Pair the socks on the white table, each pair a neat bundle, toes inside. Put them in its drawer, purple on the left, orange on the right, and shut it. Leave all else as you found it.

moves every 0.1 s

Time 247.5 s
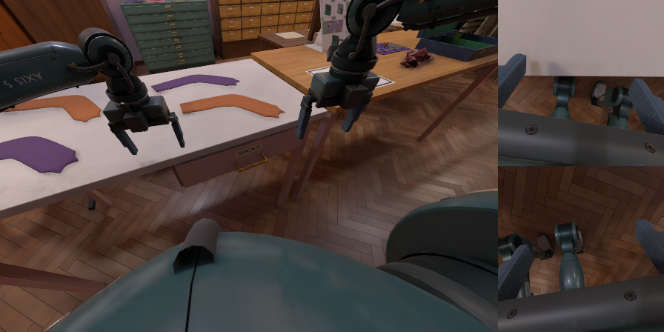C549 R542565329499600501597500523110e599491284 L437579330500600500597500523110e386529275 E487549

hold
R500498500 L500498500
R500493500e500493500 L500494500e500493500
R500487500e500486500 L500487500e500486500
R500481500e500480500 L500480500e500481500
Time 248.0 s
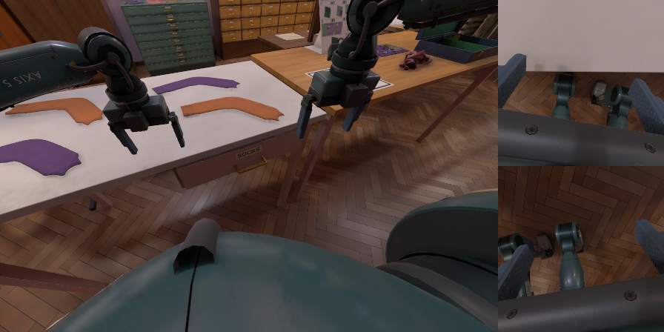C549 R542565329499600501597501523110e599491284 L437579330500600500597500523110e387529275 E487549

R500476500e500478499 L500476500e500478500
R500472500e500477498 L500473500e500476500
R500475500e500478499 L500475500e500477500
R500478500e500479500 L500478500e500478500
R500480500e500479501 L500479500e500479500
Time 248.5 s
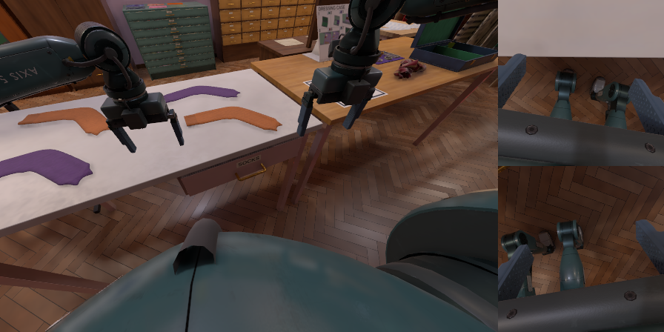C549 R542563329499600501597501523110e599491284 L437577330500600500597500523110e387530275 E487549

R500479500e500479500 L500479500e500479500
R500481500e500479500 L500480500e500480500
R500481500e500480500 L500481500e500480500
R500480500e500480500 L500480500e500480500
R500480500e500480500 L500481500e500480500
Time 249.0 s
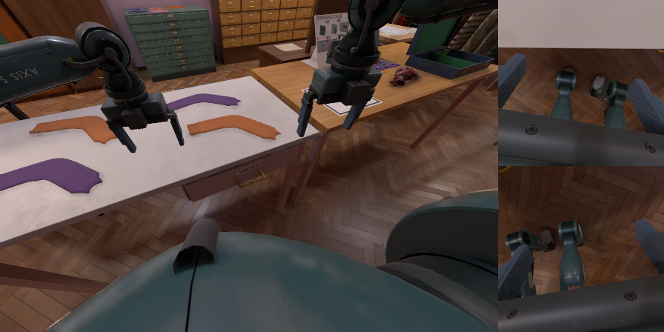C549 R542563329499600501597501523110e599491284 L437577330500600500597500523110e387530275 E487549

R500480500e500480500 L500480500e500480500
R500481500e500480500 L500480500e500480500
R500481500e500480500 L500480500e500480500
R500483500e500480501 L500483500e500481500
R500487500e500482502 L500487500e499483500
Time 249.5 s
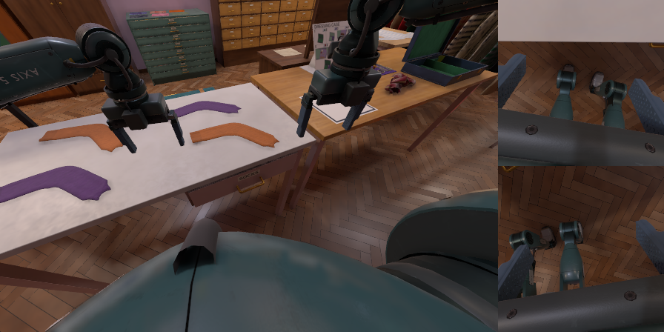C549 R542564329499600501597500523110e599492284 L438578330500600500597500523110e387530275 E487549

R500494500e500490502
hold
R500500500
hold
hold
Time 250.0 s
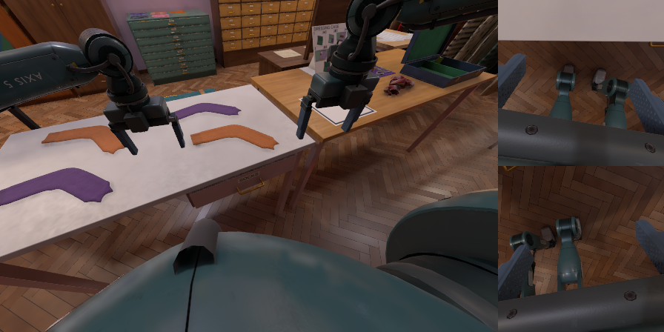C549 R542565329499600501597500523110e599491284 L437579330500600500597500523110e387529275 E487549

hold
E513496
E534489
E552484
E552484
hold
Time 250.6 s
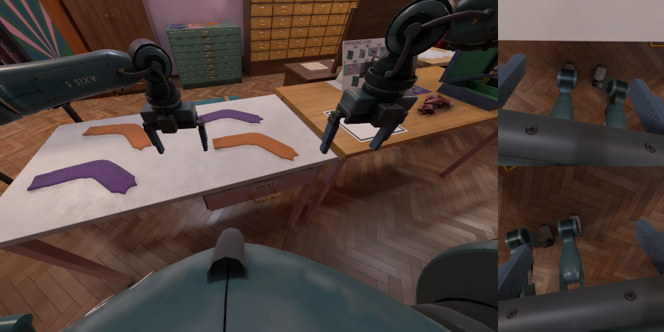C546 R558566320499600501600501506110e607492266 L455580338500600500600500507110e396530292 E496546

hold
hold
hold
hold
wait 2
B502499501
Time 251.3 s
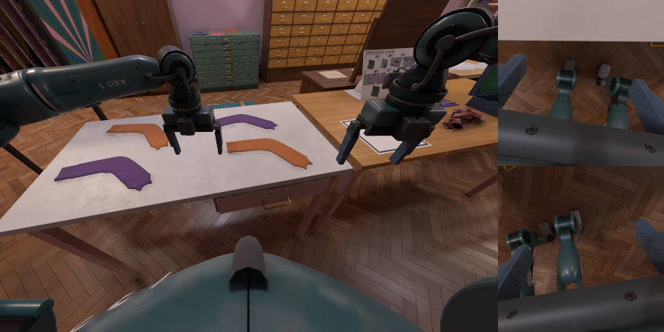C545 R564567316499600501600501500110e609492260 L462581340500600500600500501110e400531298 E500545

B508496504
B518491508
B529486513
B539481518
B548477523
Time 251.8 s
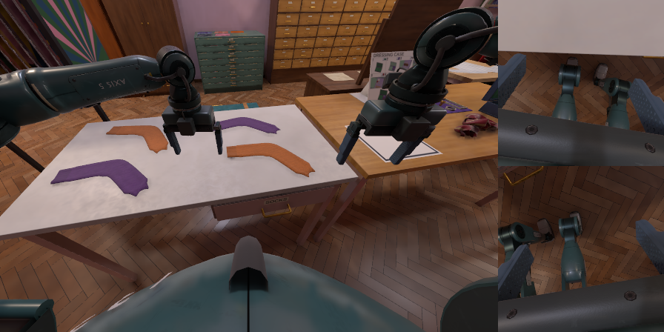C545 R564567316500600501600500500110e609492260 L462581341500600501600500500110e400531298 E500545

L500500501 B554473526
B558472527
B560471528
B561471528
B559472527
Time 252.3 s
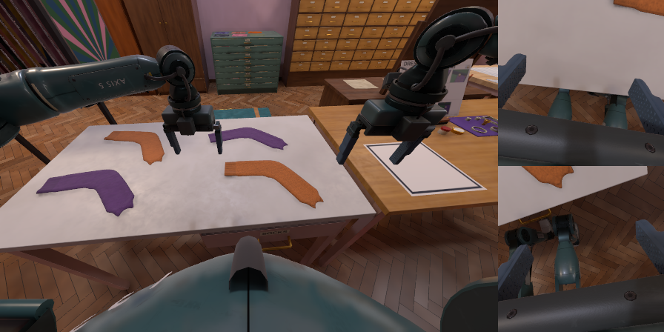C545 R564567316500600501600500500110e609492260 L462581341500600500600500501110e400531298 E500545

B555474525
B548477523
B540480519
B530485515
B520490510
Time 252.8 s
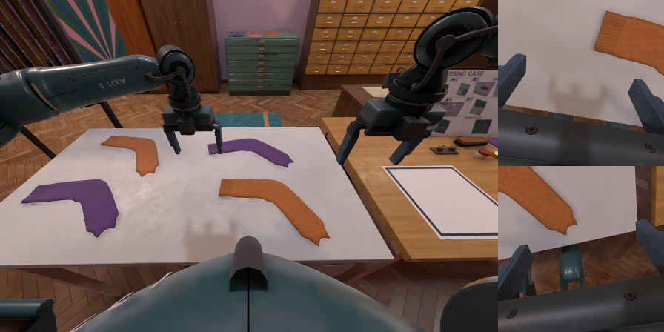C545 R563567316499600500600501500110e609492259 L462581340500600500600500501110e400531298 E500545

B509496505
hold
hold
hold
hold
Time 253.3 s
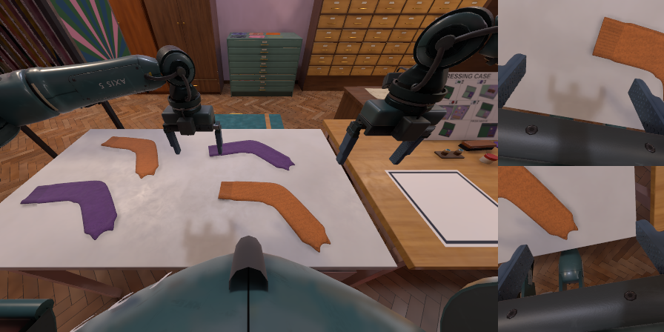C545 R564567316500600501600500500110e609492260 L462581341500600500600500500110e400531298 E500545

hold
hold
hold
R501500501
R504499502501502501500
R508497503502505502500
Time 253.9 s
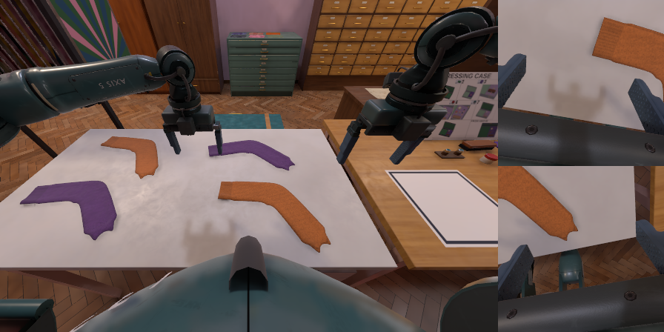C545 R564566316499600501600501499110e610493259 L462581341500600500600500501110e400531298 E500545

R514495505502507503500
R519494507503509504500
R524494509504512505500e512508484
R528493509505515506500e514510480
R532494509505516508500e517515479
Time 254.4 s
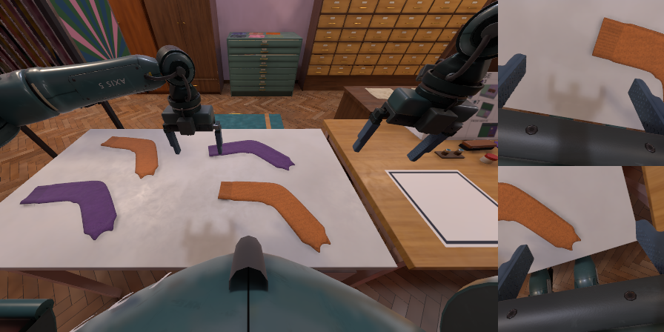C545 R575563320491599508598510481110e616497252 L462581341500600500600500501110e400531298 E500545

R536496509505517509500e519521478
R539499508504519511500e519525477
R539504506504520512500e519530479
R538509506503520514500e520536480
R535515506502519515500e518540483
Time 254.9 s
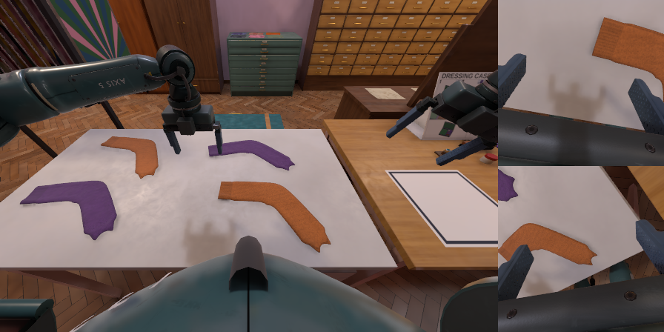C545 R594564324475595521581532451110e627512240 L462581341500600500600500501110e400531298 E500545

R531522507501518517500e516546486
R523529509500517518500e513550493
R514534511499515518500e509551501
R503539515497513518500e506553507
R491542519496510518500e501554516 Le500500500
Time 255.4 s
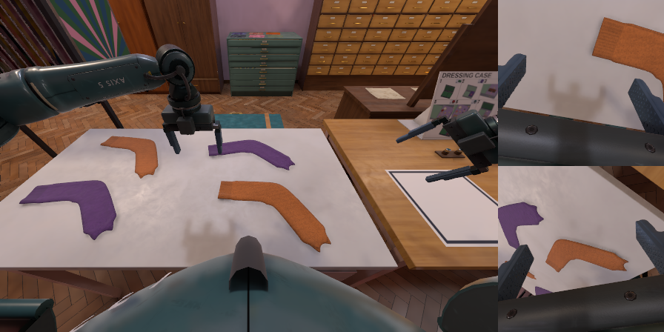C545 R604579330453583530549553431110e633538238 L462580341500600500600500501110e400531298 E500545

R479543523495507518500e496552524
R465540528494503516500e490548533
R454538530493500514500e485542540
R443533532493497512500e481533544
R436527532493495509500e476527549
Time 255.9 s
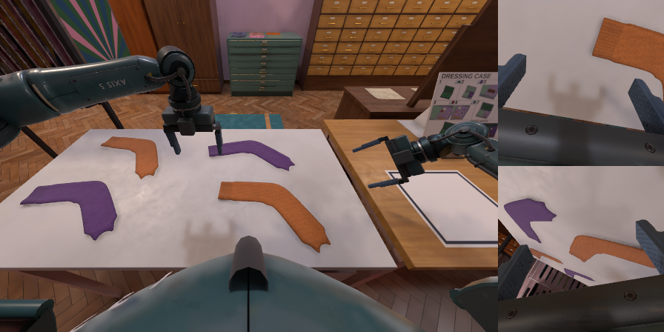C545 R584600344432570523531556423110e626562256 L462581341500600500600500501110e400531298 E500545

R430520531494493505500e471520553
R427514528495491501500e467511554
R427508525496490498500e465500553
R430504522496489495500e462492551
R436502518497489491500e460485548
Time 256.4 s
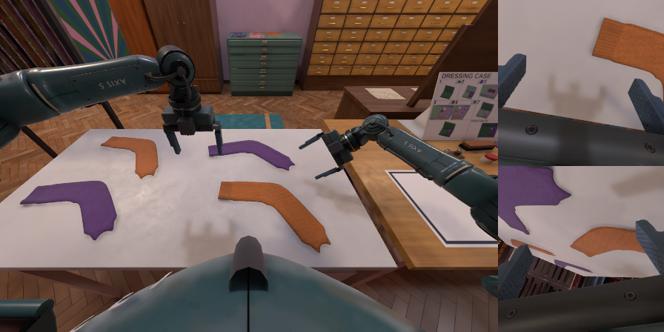C545 R546607358429570504544548424110e609566284 L462581341500600500600500501110e400531298 E500545

R446501515499490487500e460480543
R459500513500491484500e461475538
R472500512500493482500e463472532
R484500512500495480500e465473525
R494498512501496479500e468474519
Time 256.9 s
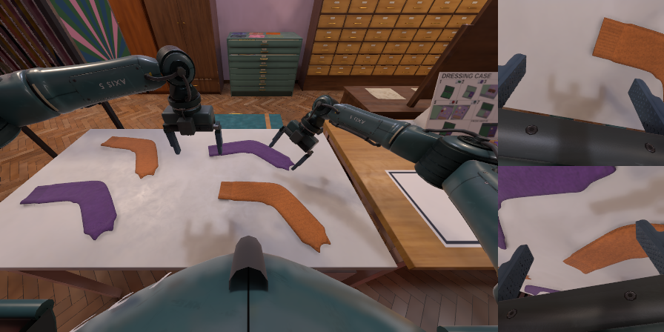C545 R527607365453588493566530431110e588554303 L462581341500600500600500501110e400531298 E500545

R502496512502497480500e472476515
R508494513502499481500e475476511
R512492513502500482500e477477509
R513489512503501484500e481480507
R512489511503501486500e484484504
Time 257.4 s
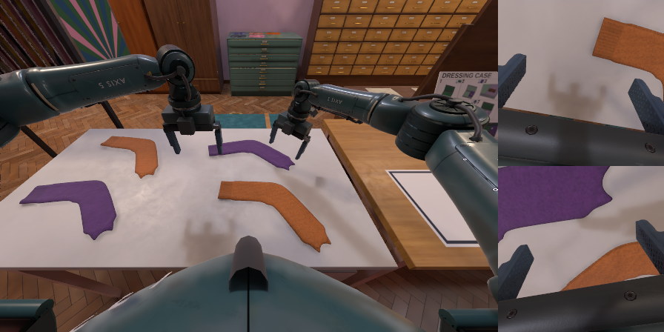C545 R531603372486599496574508433110e575541309 L462580340500600500600500501110e400531298 E500545

R511489509503501489500
R508492506502501491500
R506493505501501494500
R503496502501501497500
R501499501
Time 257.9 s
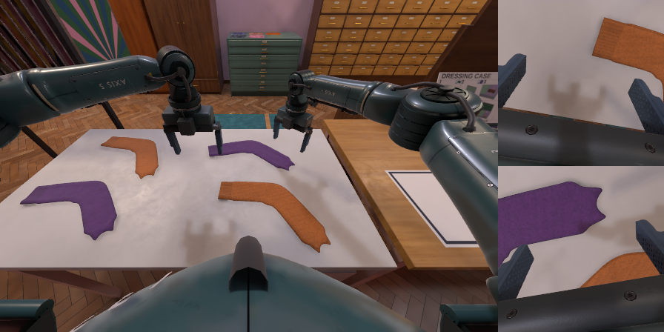C545 R534599375500600500573500432110e571537310 L462581341500600500600500500110e400531298 E500545

hold
hold
hold
hold
R500503500500499500485 L499510519504498500485
R500506500500499500470 L499520538509496500470
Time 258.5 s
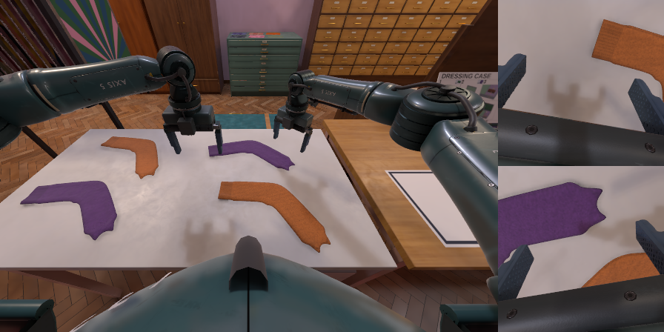C545 R534600375500600500574500432109e571538310 L461582343500600503600500502109e400532299 E500545

R500509500 L499525547510495500500
R500509499499500500466 L499524547511494501466
R500508499 L498523547511494501500
R500507500500500499469 L498524548511494501469
R501508500 L498524548511495501500
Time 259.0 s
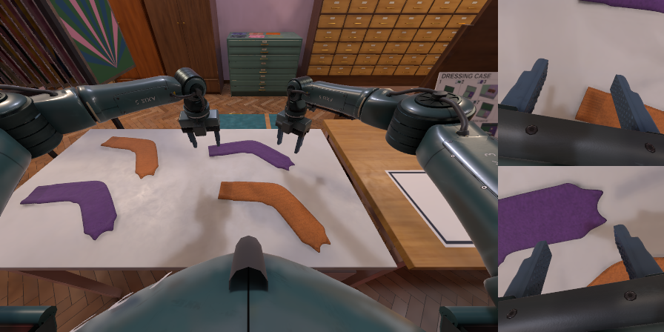C545 R534604375500600500574500433063e570540310 L460595368498598520599500512063e408538304 E500545

R500508500500500500471 L498524547512495502471
R500509500 L498524546512495502500
R500510500500500500485 L498525545511495501485
R500515500 L499527536508496501500
R500521499 L499528525506497501500
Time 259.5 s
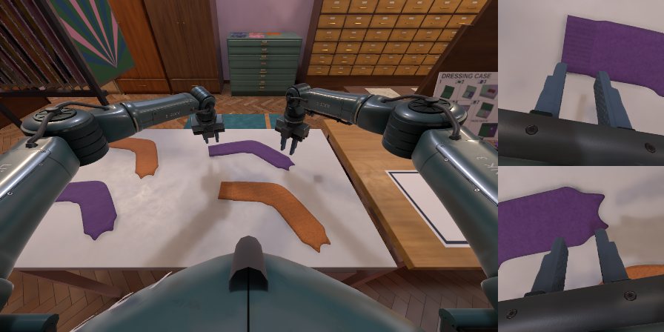C545 R535609375500600500574499433030e570543310 L459608390492593536598500521030e422546308 E500545

R500527499 L500530513504498501500
R500527500 L500529505
R500518500 L501518501
L500506500
L500500499
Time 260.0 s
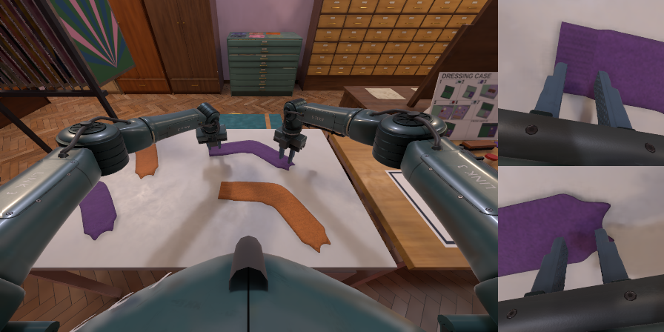C545 R535620375500600500574499433030e568548310 L459619394491591539597500522030e427552309 E500545

hold
hold
R500508500 L499507504
R500515501 L498514507
R499516501 L499516507
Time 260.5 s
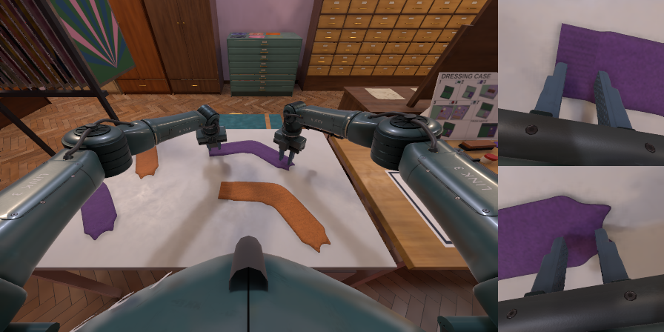C545 R535623375500600500574500433030e567550310 L458622395491591539597500522030e429554309 E500545

R499510500 L500510505
L500504502
R500501500
hold
hold
hold
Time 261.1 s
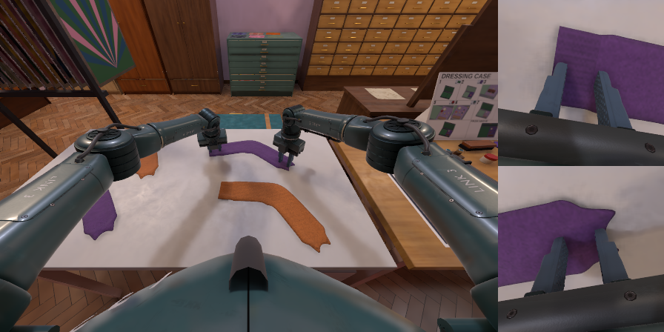C545 R534625375500600500574500433030e566551310 L458624396491591539597500522030e431556309 E500545

R500502500 L499502501
R500503500 L499503502
L500504502
R500504500 L500505502
hold
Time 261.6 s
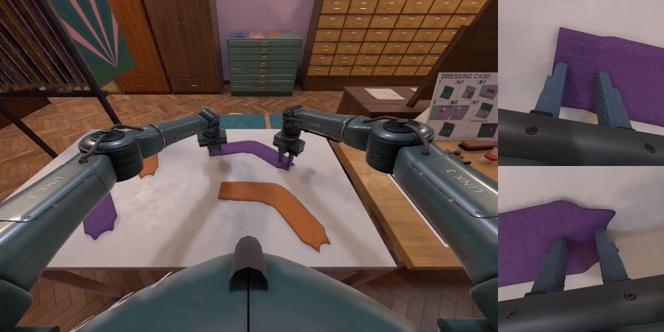C545 R534625376500600500574500433030e566552310 L458625397491591540597500522030e433557309 E500545

hold
R500505500
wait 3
R498505500499500500490 L502506500500501500490
R497505501499500500490 L503506500500501500490
R497505500499500500490 L503506499500500500490
R499505499499500499490 L502506499499500500490
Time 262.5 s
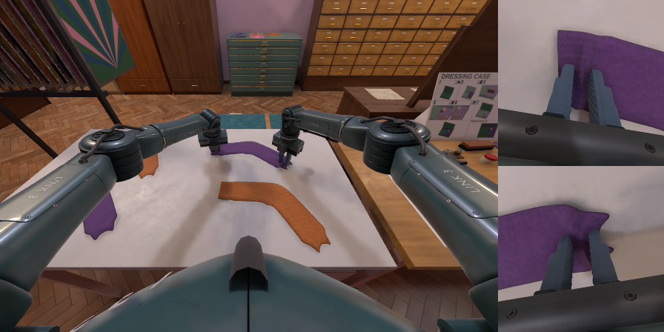C545 R533625376500600500574500432014e565552310 L459625397491591541598500522013e433557309 E500545

R500505499499500500491 L501506499499500500492
R501505499499500500495 L500506500499500500494
R501505499499500500495
hold
L500506499
